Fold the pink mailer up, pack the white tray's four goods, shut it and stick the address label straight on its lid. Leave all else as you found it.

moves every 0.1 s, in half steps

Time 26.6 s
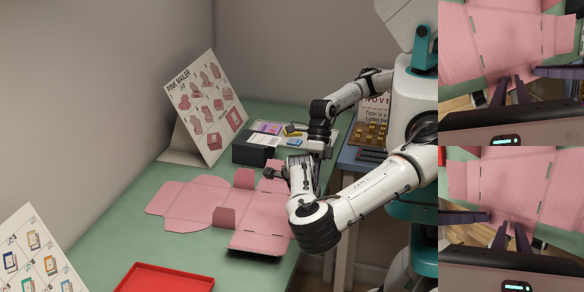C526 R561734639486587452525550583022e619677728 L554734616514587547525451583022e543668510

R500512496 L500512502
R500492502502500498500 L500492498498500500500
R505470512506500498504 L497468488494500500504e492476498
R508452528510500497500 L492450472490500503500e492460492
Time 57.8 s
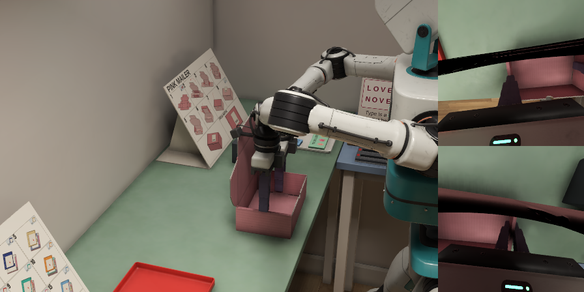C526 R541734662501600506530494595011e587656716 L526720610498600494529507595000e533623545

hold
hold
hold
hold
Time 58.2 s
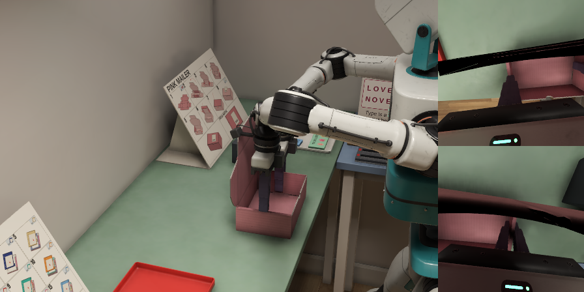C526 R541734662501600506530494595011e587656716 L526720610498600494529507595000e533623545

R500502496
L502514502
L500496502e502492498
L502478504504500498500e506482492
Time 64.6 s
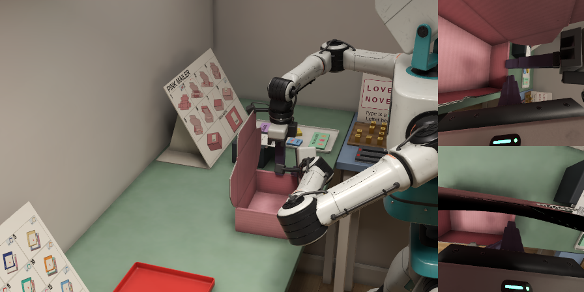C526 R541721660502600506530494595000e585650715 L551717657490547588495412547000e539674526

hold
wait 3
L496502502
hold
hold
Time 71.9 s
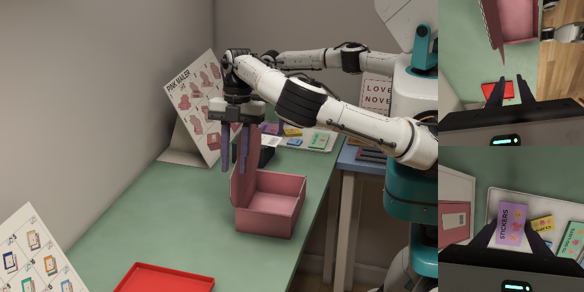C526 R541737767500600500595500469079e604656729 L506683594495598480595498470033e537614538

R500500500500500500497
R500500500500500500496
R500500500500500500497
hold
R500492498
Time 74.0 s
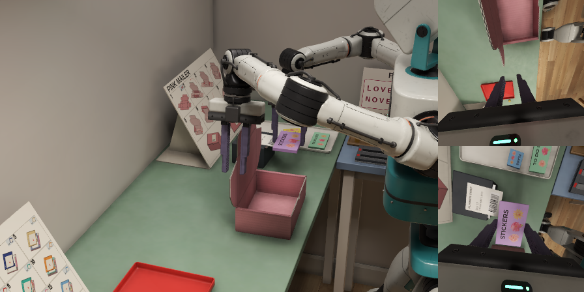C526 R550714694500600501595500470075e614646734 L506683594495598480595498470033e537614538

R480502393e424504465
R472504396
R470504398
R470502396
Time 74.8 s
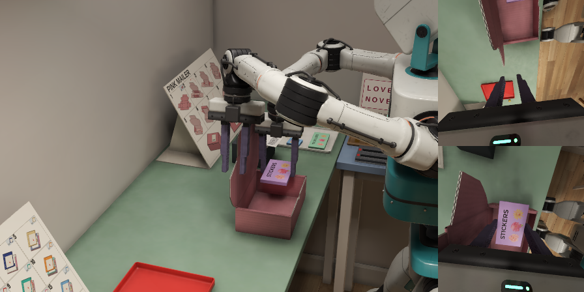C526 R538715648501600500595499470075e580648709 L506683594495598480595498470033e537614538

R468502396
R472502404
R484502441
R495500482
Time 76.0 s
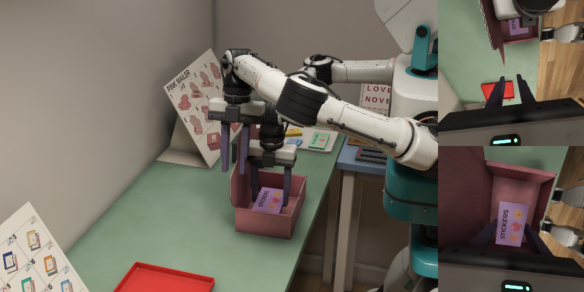C526 R532728629500600500596500471075e570655693 L506683594495598480595498470033e537614538

R502558500
R500534500500500502509
R500516500
hold
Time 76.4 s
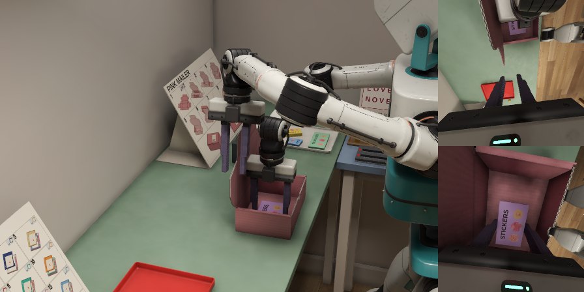C526 R532738629500600500596500471081e571659692 L506683594495598480595498470033e537614538

hold
R500492500
R500456500
R500416504
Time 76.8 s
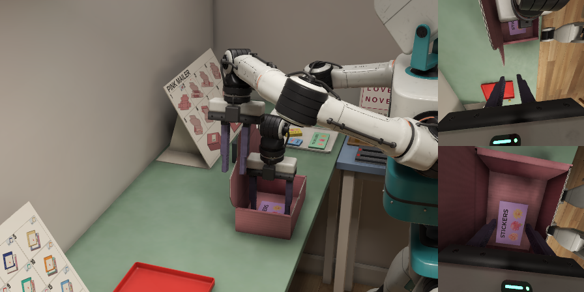C526 R532734629500600500596500471084e571657692 L506683594495598480595498470033e537614538

R505404516
R514414531
R526444559500500498500e527464556
R535474584
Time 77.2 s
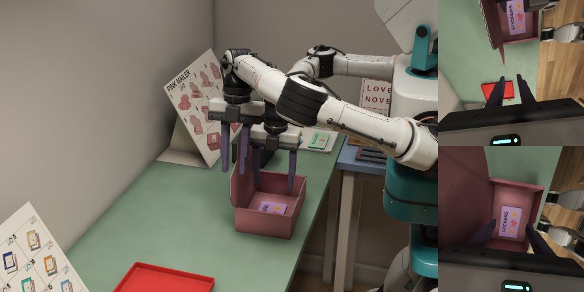C526 R535716636499600500596501471084e574648701 L506683594495598480595498470033e537613538

R540494594
R540500594500500498497
R540500594
R540500594
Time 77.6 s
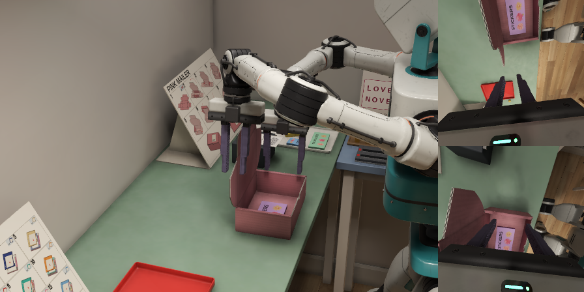C526 R544715657500600499596500471081e588647718 L506683594495598480595498470033e537613538

R540500594502502500497
R540500594
R540500596500500498497
R540502596500500498500
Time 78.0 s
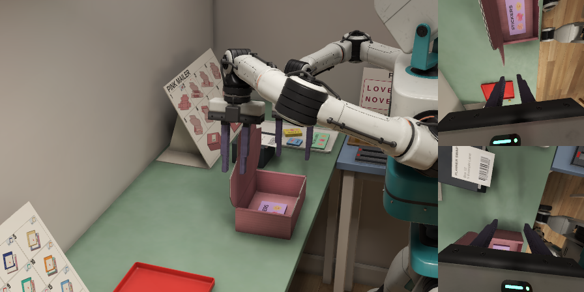C526 R553715678499600499595500470075e607647731 L506683594495598480595498470033e537613538

R540502594502502498497
R540500592
R540500594500500500497
R540502594500500500500
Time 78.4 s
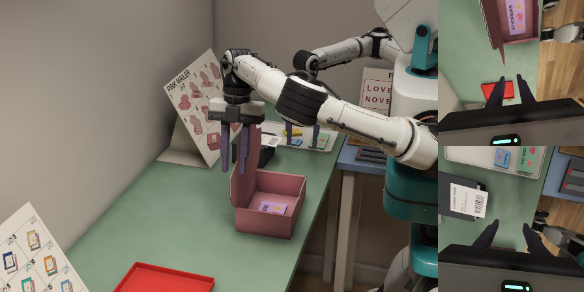C526 R562715699500600499595500470069e627647738 L506683594495598480595498470033e537613538

R540504594502500500497
R538506594
R538510594500502498500
R538514594
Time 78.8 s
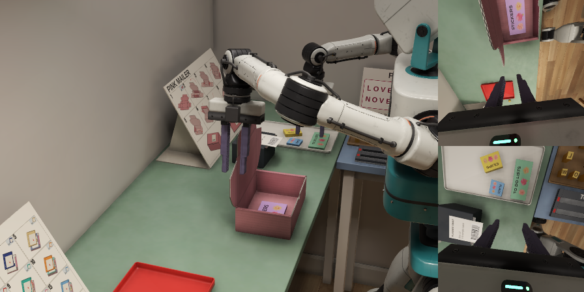C526 R571716720500600499595500469066e644646739 L506683594495598480595498470033e537613538

R540516592
R540516592
R538516594
R535516586
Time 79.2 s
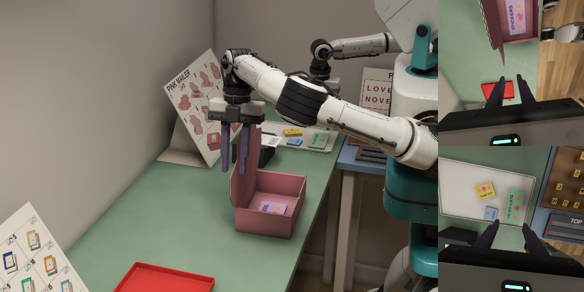C526 R580720740500600499595499469066e655645738 L506683594495598480595498470033e537613538

R521510553
R509502517
hold
hold
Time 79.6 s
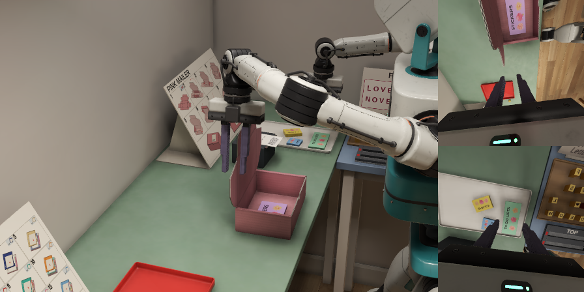C526 R583721747500600500595500469066e657645737 L506683594495598480595498470033e537613538

hold
hold
R500540498
R500576498
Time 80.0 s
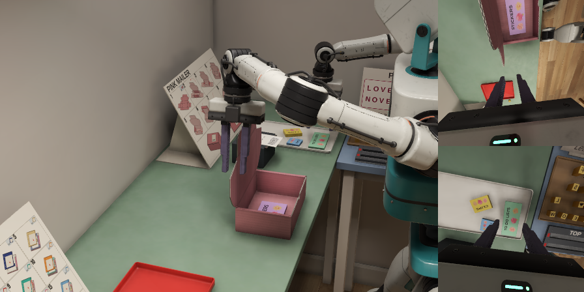C526 R583727747501600500595499469066e656645737 L506683594495598480595499470033e537613538

R500578498500502500500
R500558500
R500530500
R500508500
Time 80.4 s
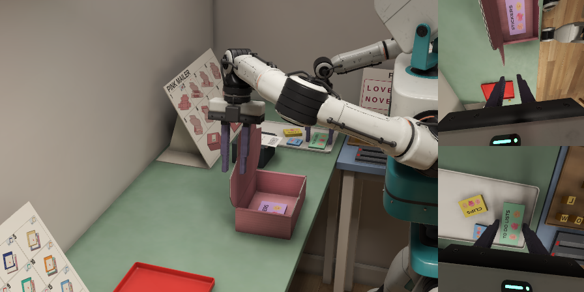C526 R583738747500600500595500468066e654647738 L506683594495598480595498470033e537613538

hold
R502500500500500500497
R500500500500500500496
R500500500
R500500500500500500497
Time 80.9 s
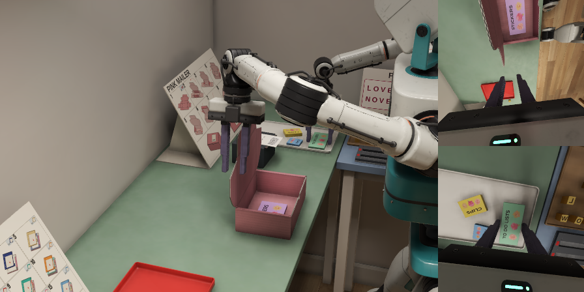C526 R583738747500600500595500468062e654647738 L506683594495598480595498470033e537613538

hold
R500500500500500500497
hold
R500500500500500500497
hold
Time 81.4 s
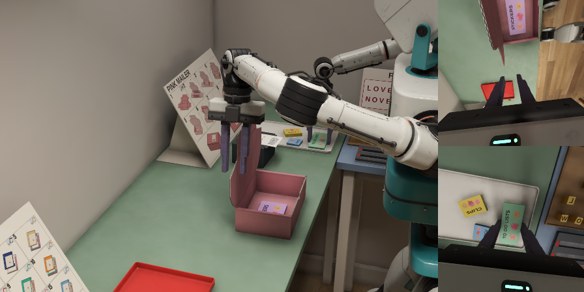C526 R583738747500600500595500468055e654647738 L506683594495598480595498470033e537613538

hold
R500494496
R493464482
R484436465
R472442440
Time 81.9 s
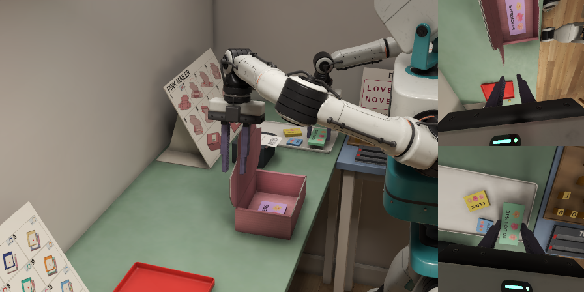C526 R582730743500600500595500468055e655646738 L506683594495598480595498470033e537613538

R465464418
R461476410500498500500e458500505 Le500500502
R460480408
R460478408
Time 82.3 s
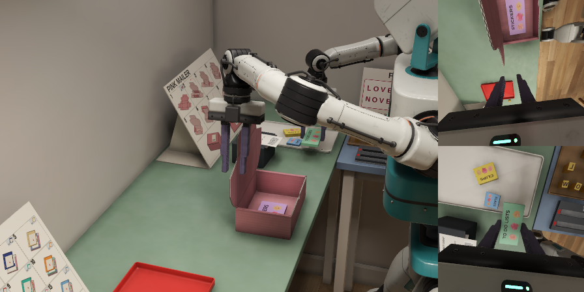C526 R573724724500600501595500469055e646647739 L506683594495598479595498470033e537613538

R462480406
R460480406
R460480406
R460482408e421496489
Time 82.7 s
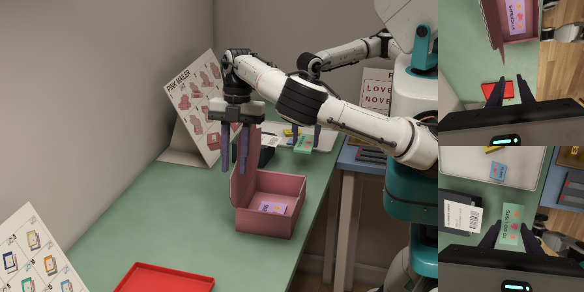C526 R564719703500600501595500469055e630648738 L506683594495598480595498470033e537613538

R460482408e415490481
R460486406500498500500
R460490406
R460494406
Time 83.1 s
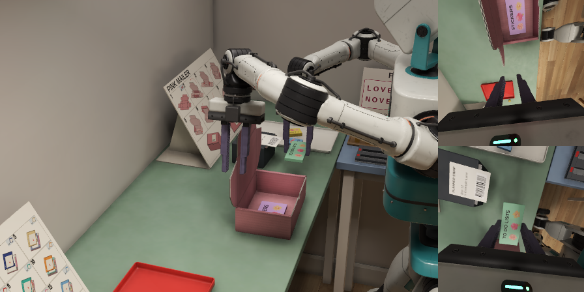C526 R555716682500600501595500470055e610647732 L506683594495598480595499470033e537613538

R460498406
R460500406
R460500406498498502500
R460500406
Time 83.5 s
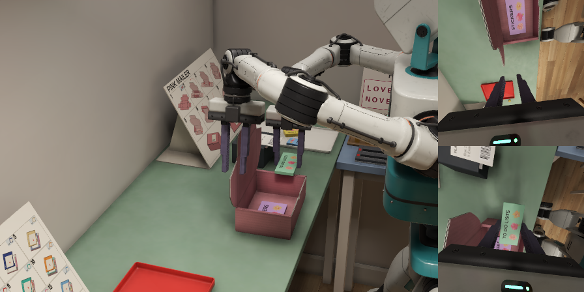C526 R546716662501600501595500470055e591648721 L506683594495598480595498470033e537613538

R458500406e430496430
R458500406
R460498406
R462498406
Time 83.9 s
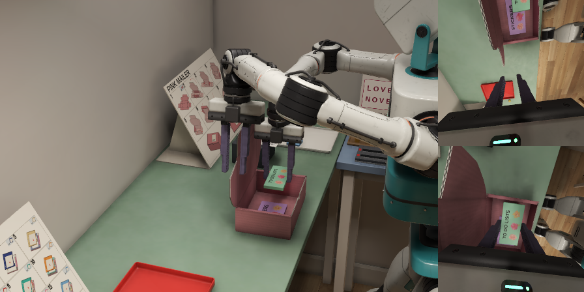C526 R537716641500600500595500470055e576647704 L506683594495598480595498470033e537613538

R463500412
R477500445
R493500482
hold
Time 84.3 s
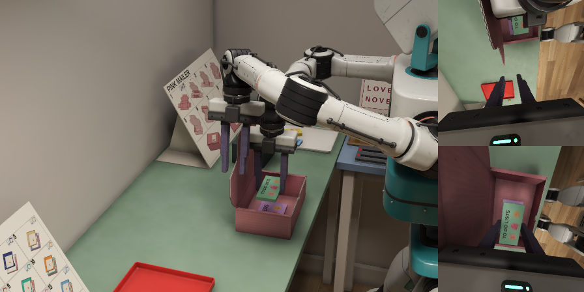C526 R531716628500600500596500470055e570648693 L506683594495598480595498470033e537613538

hold
hold
hold
R500530502
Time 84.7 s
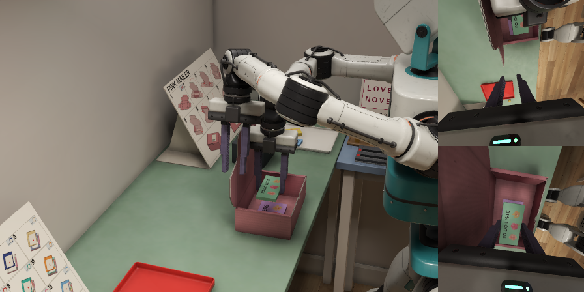C526 R531716628500600500596500470055e570648693 L506683594495598480595498470033e537613538

R500562502
R500574502
R500570500
R500552500
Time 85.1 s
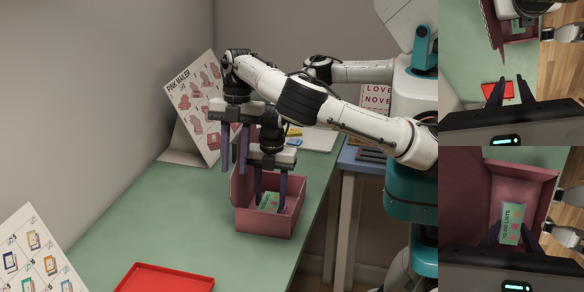C526 R532731629500600500595500470055e570655693 L506683594495598480595498470033e537613538

R500532500500500500509
R500516500
hold
hold
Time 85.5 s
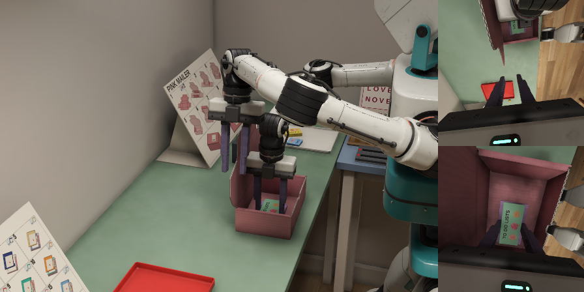C526 R532735629500600500596500470055e571657692 L506683594495598480595498470033e537613538

hold
hold
R500492500
R500452500
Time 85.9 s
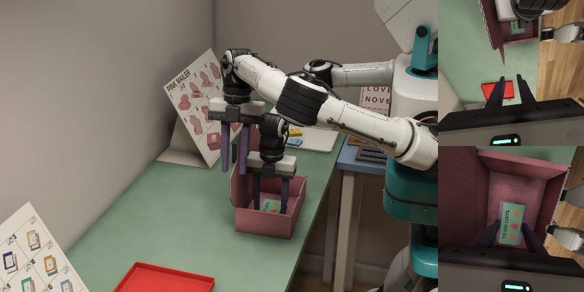C526 R532735629500600500596500470064e571657692 L506683594495598480595498470033e537613538

R500414506
R508410530
R517428557
R523458583500498500500
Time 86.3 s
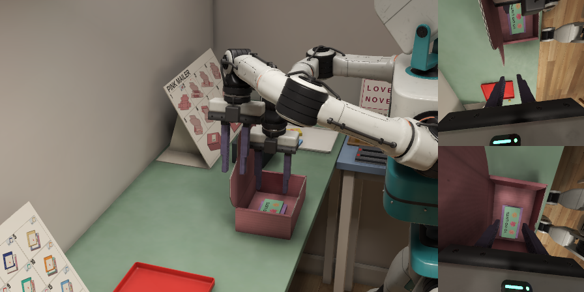C526 R533717635500600500595500470064e573648699 L506683594495598480595498470033e537613538

R528486598
R530500602500494498500
R532502602500490498503
R532500602502490498500
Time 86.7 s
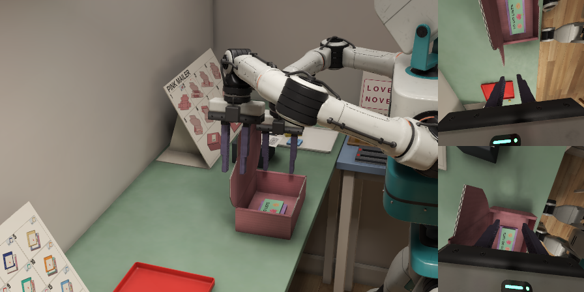C526 R540715657499600499597500475064e587647717 L506683594495598480595498470033e537613538

R530500602502490498500
R530500602500490498500
R530502602500490500505e577490549
R530500604502490500500
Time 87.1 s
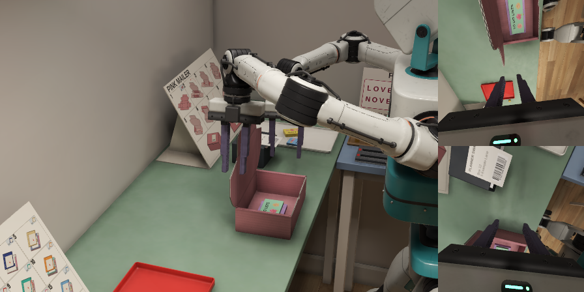C526 R547715680500600499598500483069e604646730 L506683594495598480595498470033e537614538

R528498602502490500500
R522498605500490498500
R520498605500488498504
R516494605502488500500
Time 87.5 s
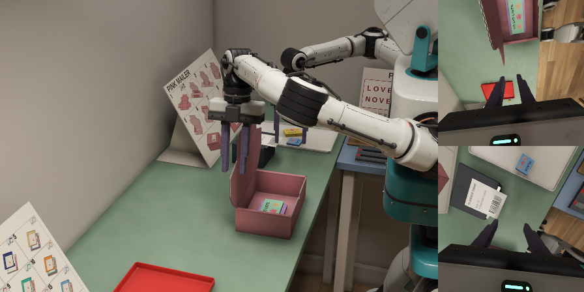C526 R553715703500600499600500491073e621646736 L506683594495598480595498470033e537614538

R514492605502490500500
R514494605502490500500
R512498605502490500500e534492506
R512506605500490500500
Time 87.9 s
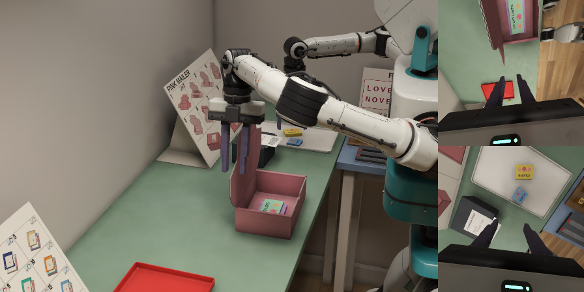C526 R557713727500600500600500499073e631646738 L506683594495598480595498470033e537613538

R512514605500488500500
R512522605502488500500
R510526604502490500500
R512528601502490500500
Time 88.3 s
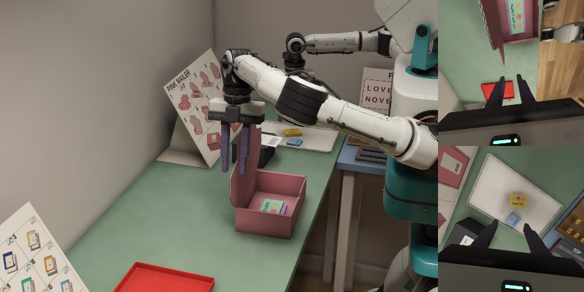C526 R560718750500600499600500507073e634646738 L506683594495598480595498470033e537613538

R512526595502490500500
R507516558
R501506518
R498500500502498502500
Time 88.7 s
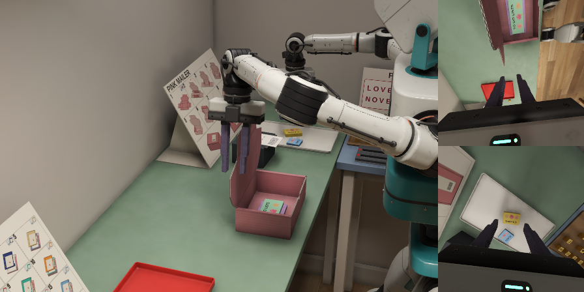C526 R562722764500600499599500511073e632648738 L506683594495598480595499470033e537613538

hold
hold
R500538502
R502572506
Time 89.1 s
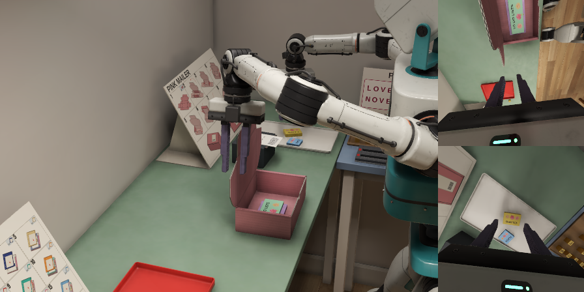C526 R562725764500600500599500512073e632648738 L506683594495598480595499470033e537613538

R502576506
R500558502
R500530498
hold
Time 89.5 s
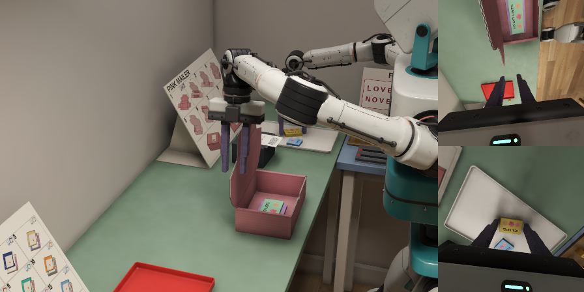C526 R562737764500600500599500512073e630652738 L506683594495598480595498470033e537613538

R500500500
R500500500500500500497
hold
hold
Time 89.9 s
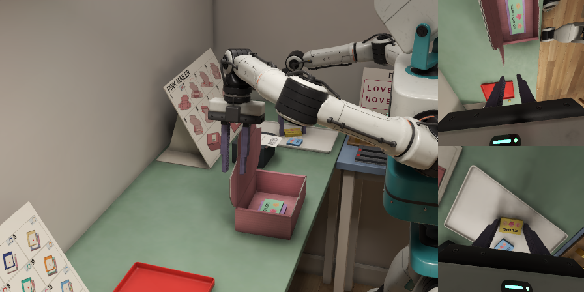C526 R562737764500600500599500512070e630652738 L506683594495598480595498470033e537613538

R500500500500500500497
hold
R500500500500500500497
hold
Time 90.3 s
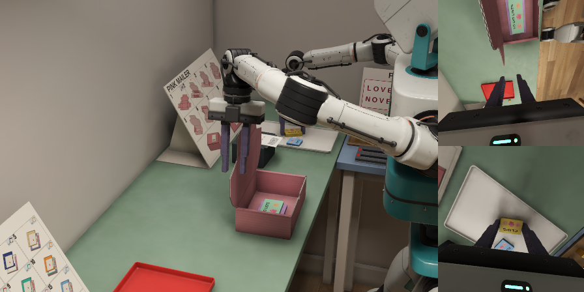C526 R562737764500600500599500512064e630652738 L506683594495598480595498470033e537613538

R500500500500500500497
hold
R500500500500500500497
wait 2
R500494498
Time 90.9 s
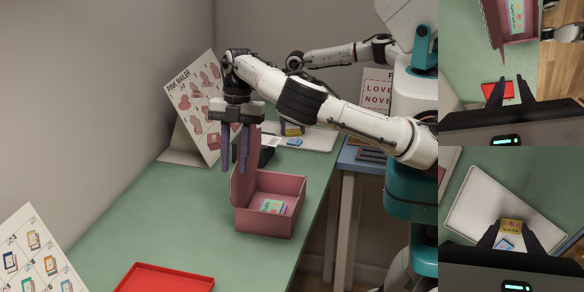C526 R562737764500600500599500512060e630652738 L506683594495598480595498470033e537613538

R497460484
R494426466
R492424438500492500500e516472505
R491440416500484498500
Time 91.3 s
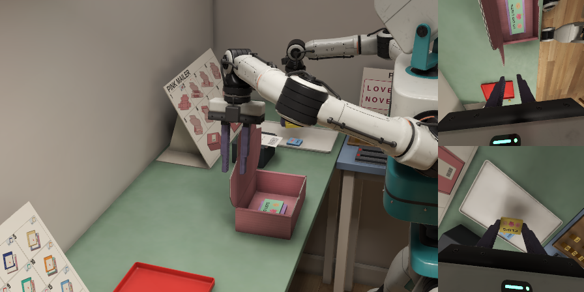C526 R561724754500600500599500516060e634648738 L506683594495598480595498470033e537613538

R488450407500478498500
R488456405500474500500
R488464401498470500500
R486472397498470498500
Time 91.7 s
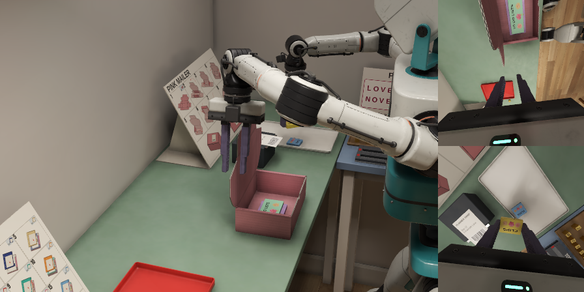C526 R558715732500600501593500536060e633646738 L506683594495598480595498470033e537613538

R484484395498470498500
R486494395498470500500
R488500395498470500500e457496493
R486502393500470500500e449496489
